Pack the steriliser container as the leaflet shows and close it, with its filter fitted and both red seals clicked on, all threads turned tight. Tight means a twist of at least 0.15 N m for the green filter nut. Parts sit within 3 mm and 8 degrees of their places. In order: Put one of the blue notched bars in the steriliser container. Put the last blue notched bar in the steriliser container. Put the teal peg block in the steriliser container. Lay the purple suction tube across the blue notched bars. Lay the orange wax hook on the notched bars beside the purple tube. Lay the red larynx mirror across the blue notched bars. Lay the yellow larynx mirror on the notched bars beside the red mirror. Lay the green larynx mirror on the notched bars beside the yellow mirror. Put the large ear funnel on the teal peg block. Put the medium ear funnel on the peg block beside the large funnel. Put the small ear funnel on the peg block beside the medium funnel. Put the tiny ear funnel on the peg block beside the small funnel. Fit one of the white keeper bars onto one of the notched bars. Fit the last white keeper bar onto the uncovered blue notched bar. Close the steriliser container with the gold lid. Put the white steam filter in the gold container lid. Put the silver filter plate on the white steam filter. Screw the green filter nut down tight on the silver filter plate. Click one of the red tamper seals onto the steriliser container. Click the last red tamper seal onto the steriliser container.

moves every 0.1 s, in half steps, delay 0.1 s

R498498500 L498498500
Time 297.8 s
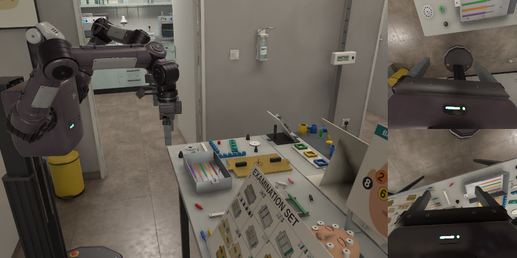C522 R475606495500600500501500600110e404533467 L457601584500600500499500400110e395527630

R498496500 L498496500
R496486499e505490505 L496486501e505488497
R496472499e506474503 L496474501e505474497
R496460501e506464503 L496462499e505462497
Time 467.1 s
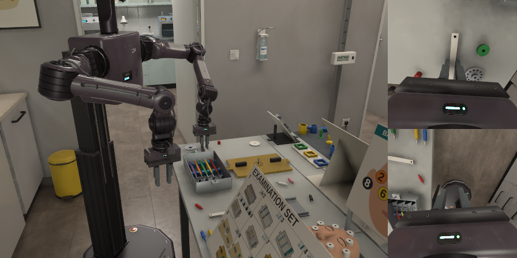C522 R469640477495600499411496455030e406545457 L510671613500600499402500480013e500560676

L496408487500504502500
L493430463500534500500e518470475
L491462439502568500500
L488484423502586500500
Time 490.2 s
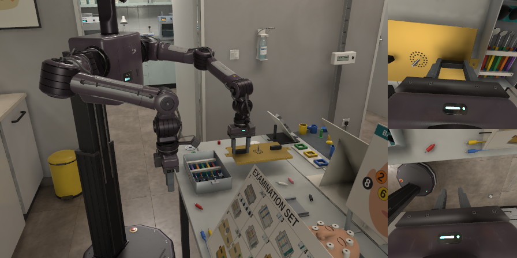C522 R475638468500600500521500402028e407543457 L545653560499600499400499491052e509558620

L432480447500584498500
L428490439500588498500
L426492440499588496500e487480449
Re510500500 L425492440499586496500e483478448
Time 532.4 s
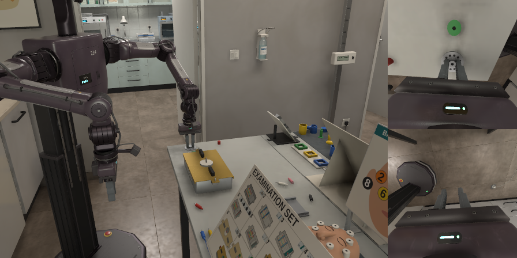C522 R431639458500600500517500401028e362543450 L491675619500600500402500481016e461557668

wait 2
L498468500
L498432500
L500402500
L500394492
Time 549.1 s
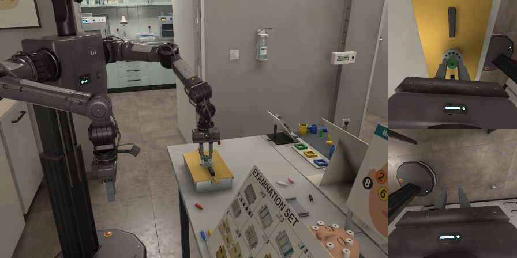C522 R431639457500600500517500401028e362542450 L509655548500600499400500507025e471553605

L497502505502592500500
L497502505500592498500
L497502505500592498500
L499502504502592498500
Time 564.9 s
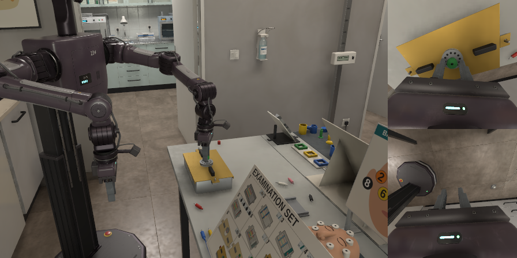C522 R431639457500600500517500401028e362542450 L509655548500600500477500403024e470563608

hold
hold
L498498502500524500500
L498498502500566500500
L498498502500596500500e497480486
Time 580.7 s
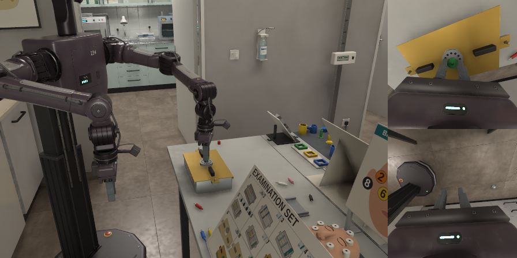C522 R431639457500600500517500401028e362543449 L509655548501600500478500402025e470563608

L497500503500584500500e499482484
L497500503500600500500
L497500503502602500500
L497500505502600500500
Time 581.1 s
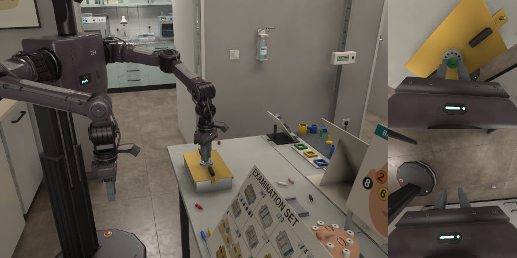C522 R431639457500600500517500401028e362542449 L509655548500600499427500432025e470559607

L497500505500600498500
L497498505500600498500e499478488
L497498505502600500500
L498498502502600498500
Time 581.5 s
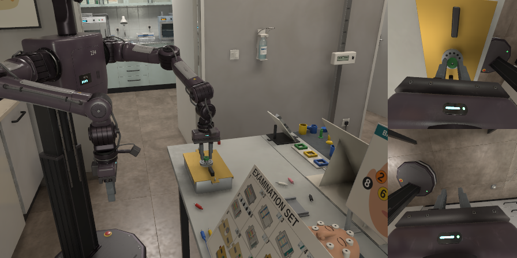C522 R431639457500600500517500401028e362542449 L509655548500600499400500501025e470554605

L498498502500600498500
L498498502500600498500
L499498504500600498500
L499498504500600500500e496498489
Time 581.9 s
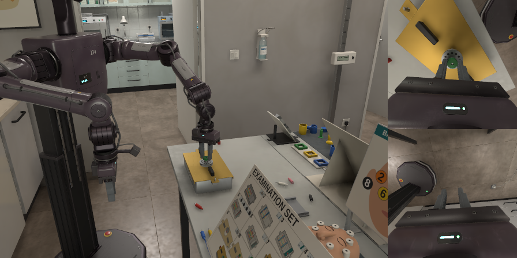C522 R431639457500600500517500401028e362542449 L509655548500600500428500570025e470549604

L498498502500600498500e501506494
L498498502500598498500e499510496
L498498502500600500500e498512492
L498498502500600500500
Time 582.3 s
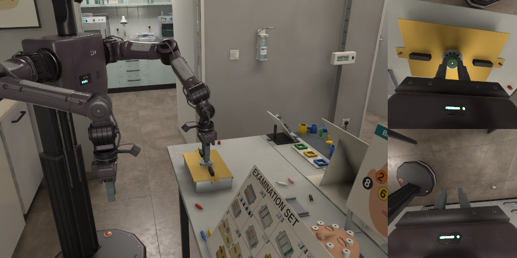C522 R431639457500600500517500401028e362543450 L509655548500600500496500600025e470550604

L498498502500600500500e494502489
L498498502500600500500e498510492
Re511496502 L499498504500600498500e497506497
L499498504500600498500e499504494
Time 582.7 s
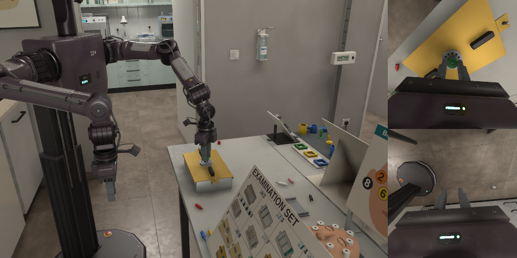C522 R431639457500600500517500401028e362543450 L509655548500600500566500575025e470550604

L499498504500598500500e496502489
L497498503500582500500e498506490
L497498503500564500500
L497498503500556500500e498508492
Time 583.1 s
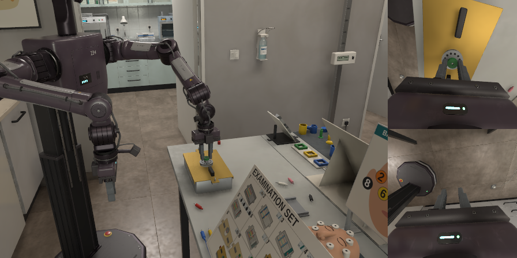C522 R431639457500600500517500401028e362542450 L509655548500600500598500518025e470549604

L497498503500556500500
L497498505500556500500e498506492
L497498505500556500500
L497498505500556500500e498506492
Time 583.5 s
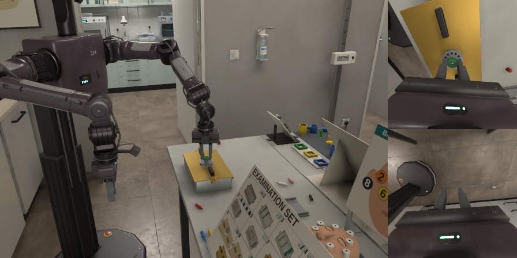C522 R431639457500600500517500401028e362542450 L509655548500600500597500477023e470549604

L499498504500552500500e500512492
L498498502500534500500
hold
hold
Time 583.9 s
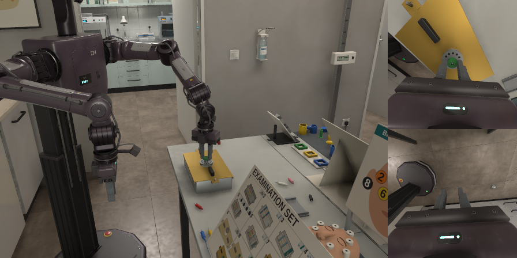C522 R431639457500600500517500401028e362542450 L509655548500600500586500450024e470550604

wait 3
L498500502
hold
hold
L498500502500512500500
L498500502500524500500
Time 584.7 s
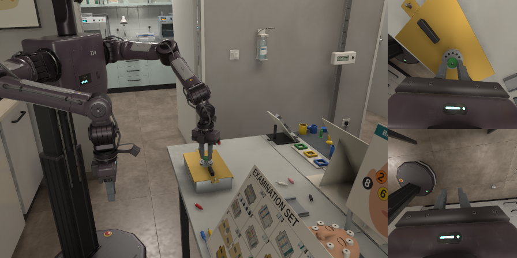C522 R431639457500600500517500401028e362542450 L509655548500600500586500448024e470550603

L499500504500530498500
L499500504498528498500
L501500504498518500500
L501500504500508500500
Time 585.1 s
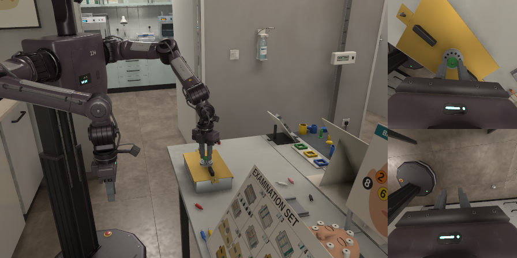C522 R431639457500600500517500401028e362542450 L508655548500600499575499434025e470549604

hold
hold
L499500504500502500511
hold
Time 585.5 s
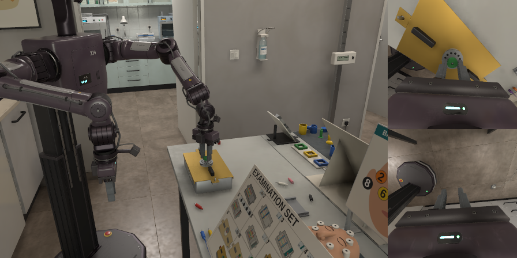C522 R431639457500600500517500401028e362542450 L509655548500600500574500432025e470549603

hold
hold
L498498502
hold
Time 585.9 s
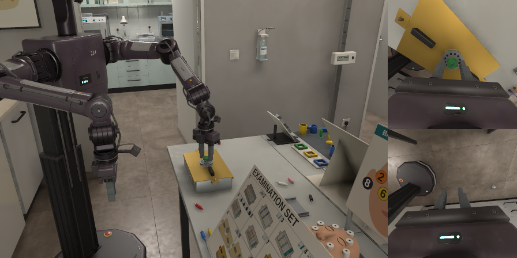C522 R431639457500600500517500401028e362542450 L509655548500600500573500432036e470549603

L497488503
L497472503
L501460516500496500503
L508454539500488500500
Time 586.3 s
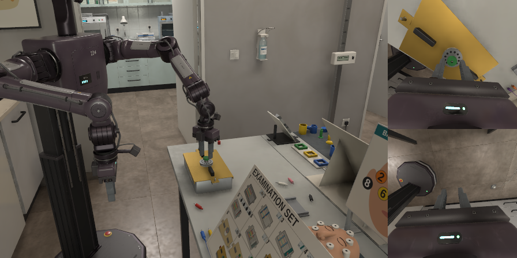C522 R431639457500600500517500401028e362542450 L509650549500600500574500433036e470545605

L517464570500478500500
L524486599500470500500
L529502614500464500500
L532504618500462500500
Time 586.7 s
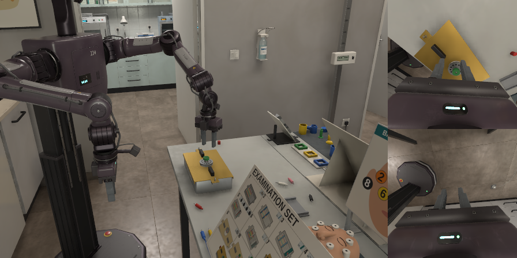C522 R431639457500600500517500401028e362542450 L514646568501600500587499450039e473541622

L530506618500462500500
L528506619500462500500e497516572
L530506618500462500500e493528573
L530506618500462500500e491520561
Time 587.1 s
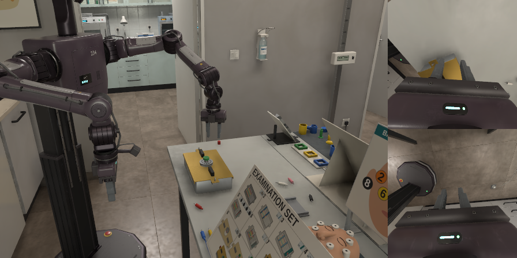C522 R431639457500600500517500401028e362543450 L521648594501600500597499477039e473544641

L530506620500462500500e489512552
Re508502500 L532506618500462500500e487514544
L528514611500462500500e488518529
L525522597500464500500
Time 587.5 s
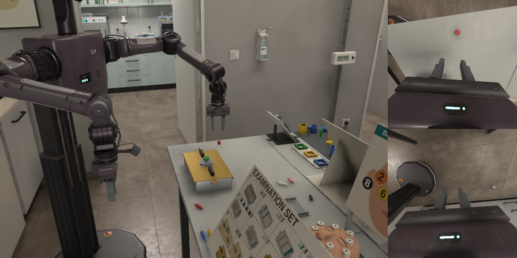C522 R431639458499600500517500401028e362542450 L528650619500600500600500506039e470547653

L518532574502474500500
L507544541502488500500
L503542514
L498530502
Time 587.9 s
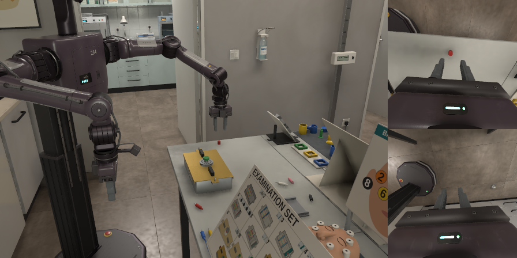C522 R431638458500600500517500401028e362542450 L531659630500600501598500519039e469552653

L496514501
L496502501
hold
hold
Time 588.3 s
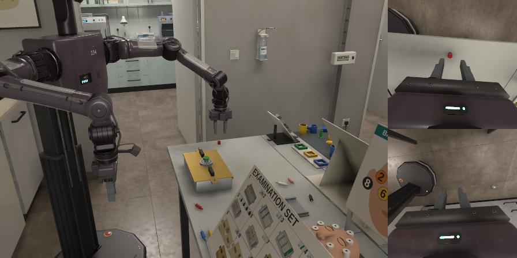C522 R431639458500600500517500401028e362542450 L531661630500600501598500518039e470553652

hold
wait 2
L498498498
hold
hold
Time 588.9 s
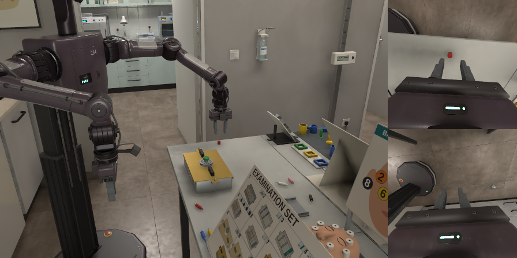C522 R431639458500600500517500401028e362542450 L532661630500600501598499518039e470553652

hold
L492516500
L487536499498498500500
L487546499
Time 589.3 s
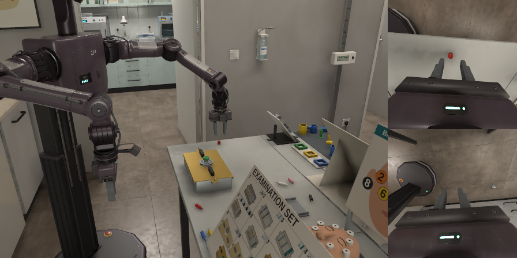C522 R431639458500600500517500401028e362542450 L530665630500600500598500519039e470555652

L492546500
L494538501500500500500
L496528501
L496516501
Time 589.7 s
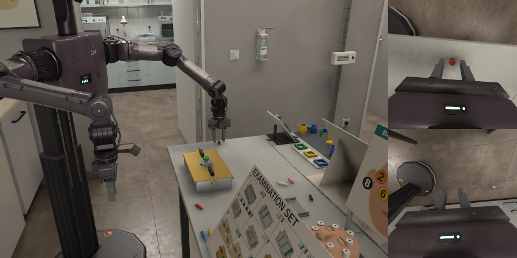C522 R431639458500600500517500401028e362542450 L530674629500600500598500519039e470561649

L496508501
hold
hold
L498496500500500500461
hold
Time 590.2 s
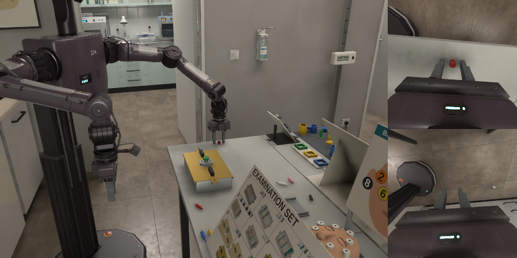C522 R431639458500600500517500401028e362542450 L529675629500600500598500519039e470562648

L498498500
hold
hold
hold
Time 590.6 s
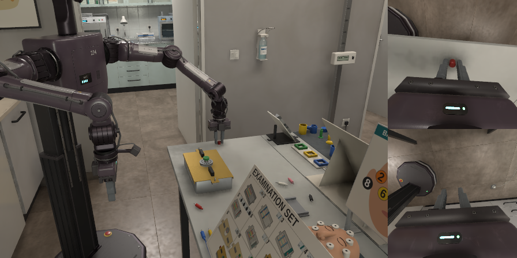C522 R431639457500600500517500401028e362542450 L530675629500600500598500519015e470562648

hold
hold
L496468501
L496436501
L496408501
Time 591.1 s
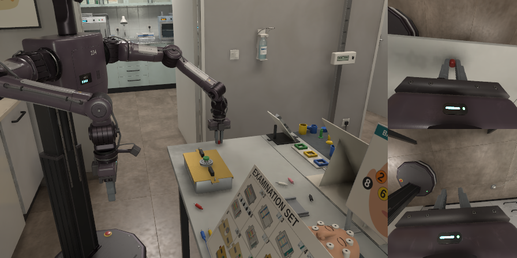C522 R431639457499600500517500401028e362542450 L530670629500600500598500519015e470557651

L493396495
L482408475
L467434452
L453460426
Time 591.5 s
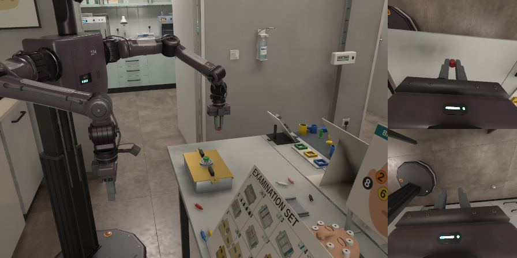C522 R431638458500600500517500401028e362542450 L527651626500600500598500519015e468547658

L443480408
L437488399
L437488399
L438488401e516492451
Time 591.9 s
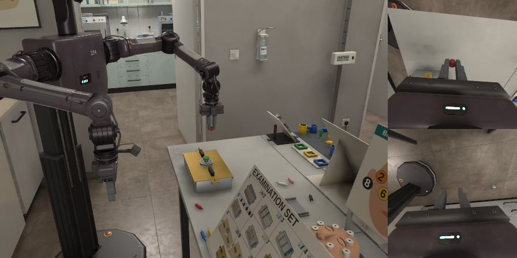C522 R431639457499600500517500401028e362542450 L515646605500600500598500519015e469546654

L438490405e516494450
L450492421
L463494443
L479498468
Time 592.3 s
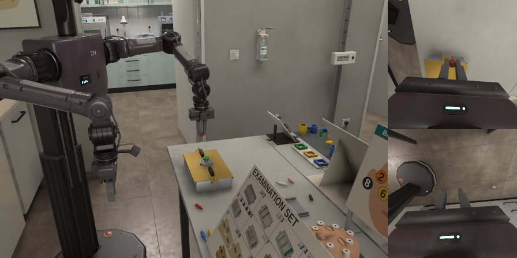C522 R431639457500600500517500401028e362543450 L504644586500600500598500519015e472545645

L489504488
L496504499
hold
hold
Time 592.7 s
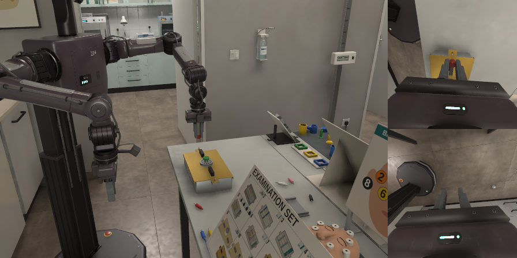C522 R431639457500600500517500401028e362543450 L502645583500600500598500519015e472545644

hold
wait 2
L499500504
hold
hold
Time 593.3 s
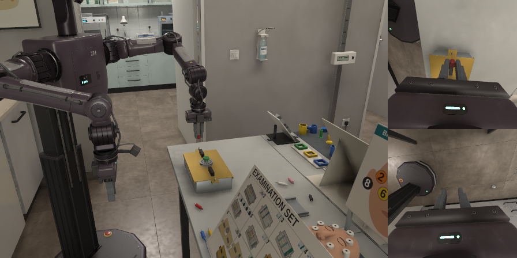C522 R431639457500600500517500401028e362543450 L502645583500600500598500519015e472545644

hold
L498512502
L497526503500500502500
L497532503
L498532502
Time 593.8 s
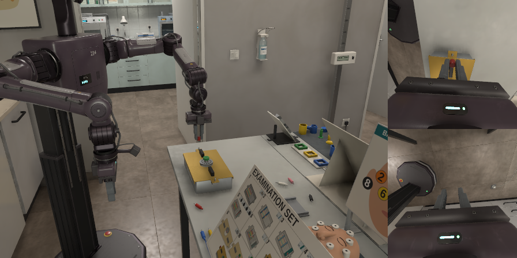C522 R431639457500600500517500401028e362543450 L502649583499600500598501519015e472548643

L498530502
L498522502
L497512503
L498506502
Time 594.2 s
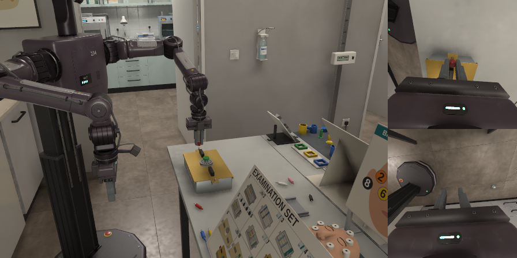C522 R431639457500600500517500401028e362543450 L502655583499600500598501519015e473550641

hold
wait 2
L498500502
L498500502502500498500
L498504502
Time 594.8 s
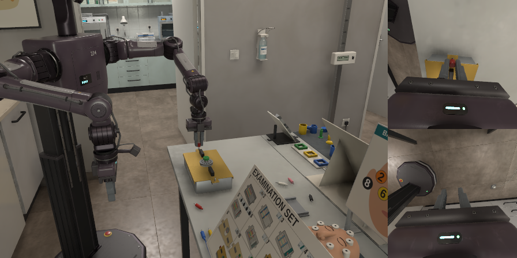C522 R431639457500600500517500401028e362543450 L502656583499600500598501519015e473551641

L497508503
L497510503
L498510502
L498510502
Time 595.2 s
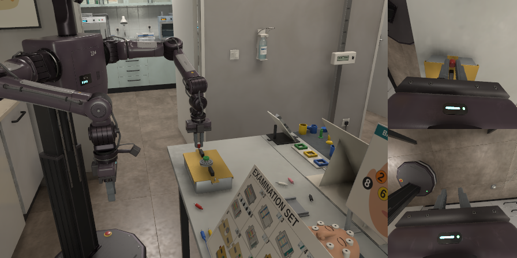C522 R431639457500600500517500401028e362543450 L502658583500600501598500519015e473552641

L498510502
L498510502
L498510502
L498508502
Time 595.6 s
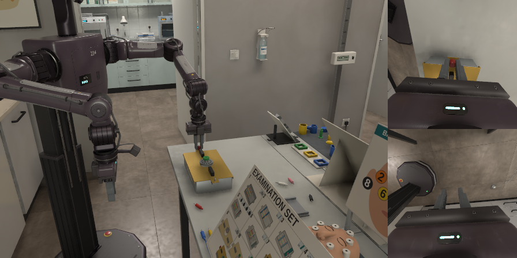C522 R431639457500600500517500401028e362543450 L502660583500600501598500519015e473553640

L498498502
hold
hold
hold
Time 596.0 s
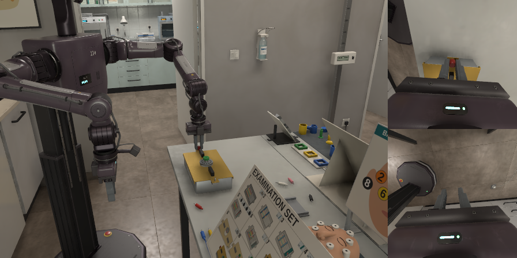C522 R431639457499600500517500401028e362543450 L502660583500600501598500519015e473553640

hold
hold
L498500502
L498504502
L498506502
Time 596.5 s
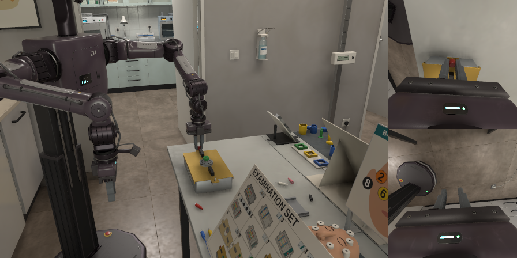C522 R431639457500600500517500401028e362543450 L502660583500600501598500519015e473553640

L498508502
L498512502
L498514502
L498518502
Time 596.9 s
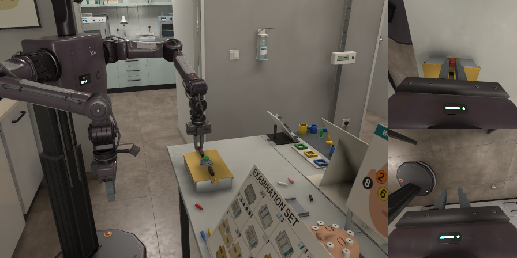C522 R430638457500600500517500401028e363543450 L502660583500600501598500519015e473553640

L499520504
L499524504
L499524504
L500500502
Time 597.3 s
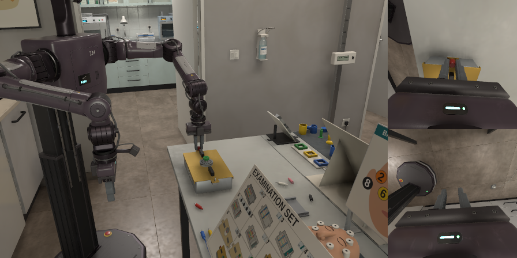C522 R430639457500600500517500401028e363543450 L502660583500600501598500519015e473553639

hold
hold
hold
hold
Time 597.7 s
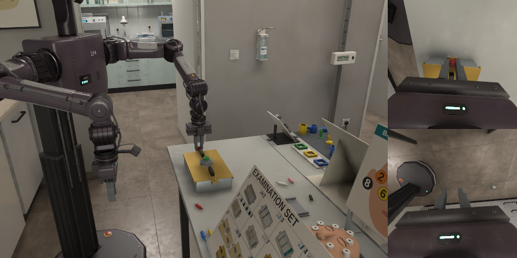C522 R431639457500600500517500401028e362543450 L502660583500600501598500519015e473553640

hold
L498500502500498500509
hold
L498498502
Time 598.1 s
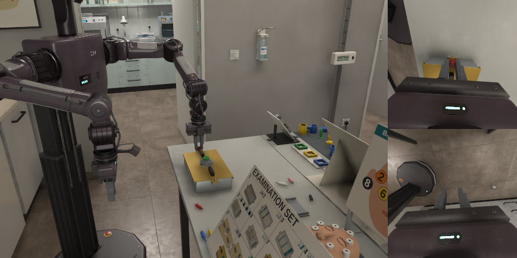C522 R431639457500600500517500401028e362543450 L502660583500600501598500520015e473553640

L498494502
L498492502
L498490502
L498488502500500498509
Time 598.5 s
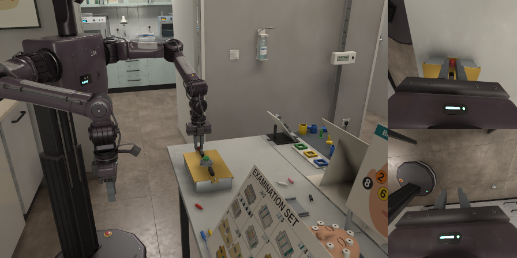C522 R431639457499600500517500401028e362543450 L502660583499600501598500520016e473553640

L498486502
hold
hold
hold
